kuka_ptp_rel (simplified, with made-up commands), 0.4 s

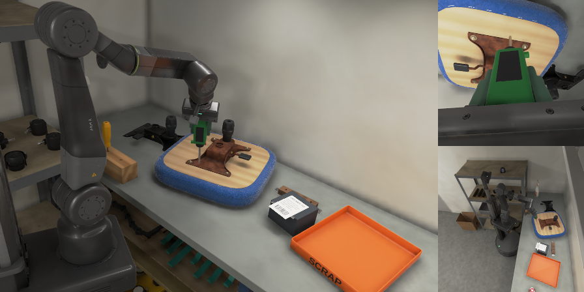R joints -16 8 94 18 61 -47, 458 114 1200, 22 34 -91, -84 55 0, 42. Torso joints 533. Base. Camera -21 -822 1711, 45 76 -47, 88 -46 9

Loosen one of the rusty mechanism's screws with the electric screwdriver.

PTP_REL {A1 -1.38, A2 9.14, A3 -9.54, A4 -8.85, A5 3.71, A6 14.47}
GRIP(31.9)
